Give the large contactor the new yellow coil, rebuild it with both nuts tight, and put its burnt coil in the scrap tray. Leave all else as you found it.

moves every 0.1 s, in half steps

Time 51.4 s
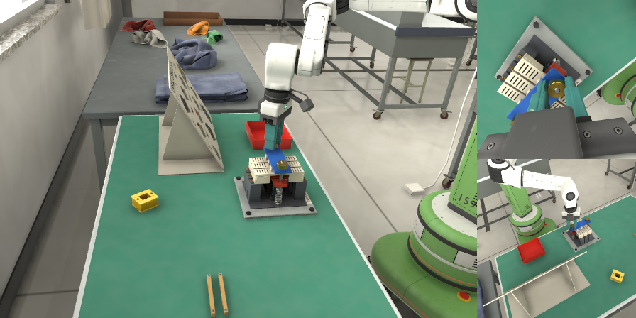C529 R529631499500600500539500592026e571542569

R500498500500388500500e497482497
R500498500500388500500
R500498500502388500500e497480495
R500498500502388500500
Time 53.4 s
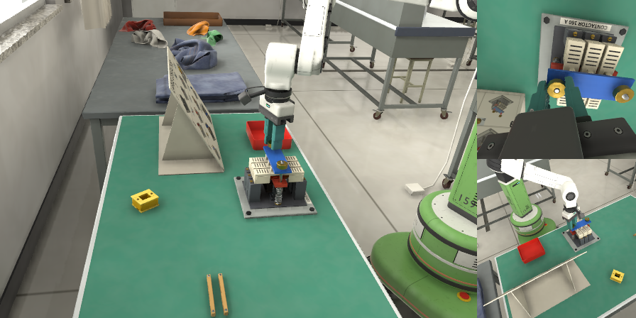C529 R529631500500600500554500416026e568530564

R500498500500434500509
R500498500500476500500
hold
hold
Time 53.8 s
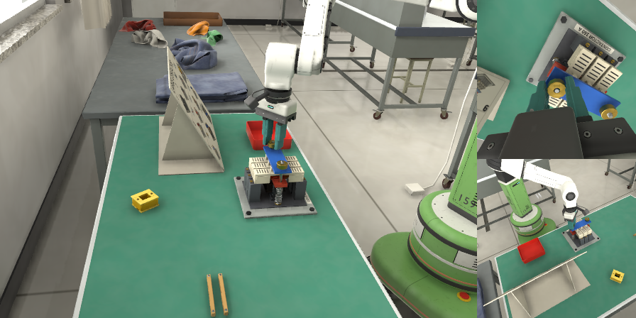C529 R529631499500600500577500436033e568529563

hold
R500500500500508500500
R500500500500546500500
R500500500500586500500
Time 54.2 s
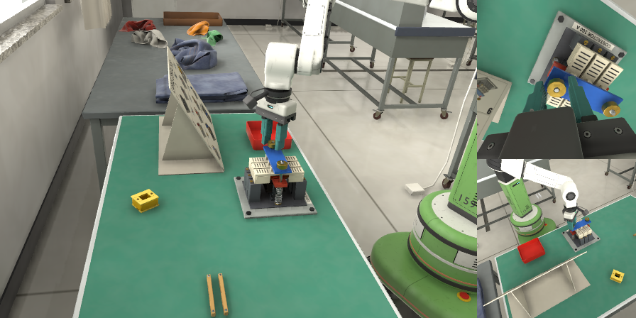C529 R529631499500600500567500426035e568530564

R500498502500608500500e500504502
R500500502500612500500
R502500500500612500500
R502500500500614500500e500506502
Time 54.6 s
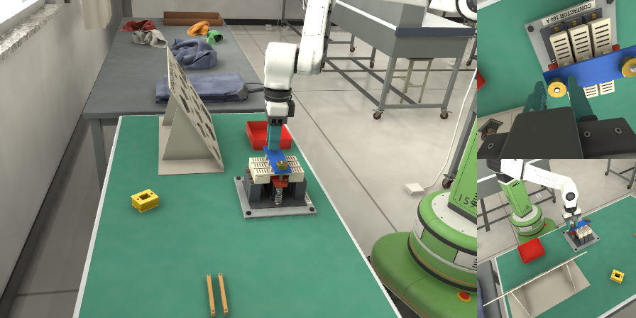C529 R529631500500600500493500400035e569532565

R500498500500614500500
R500498500500612502500
R500500500500612500500e501510506
R502500500500612500500
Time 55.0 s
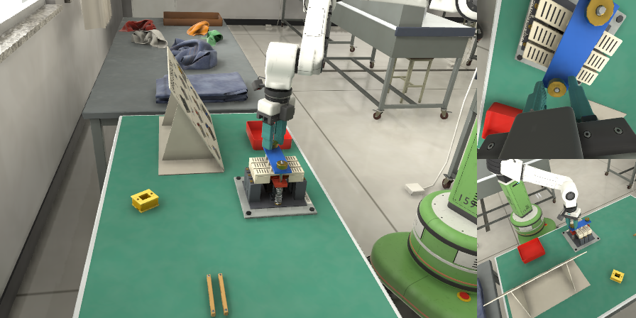C529 R529631500500600500422500438035e569533566

R500500500500612500500e501508504
R500500500500612500500
R500498500500612500500e500508502
R500498500500612500500
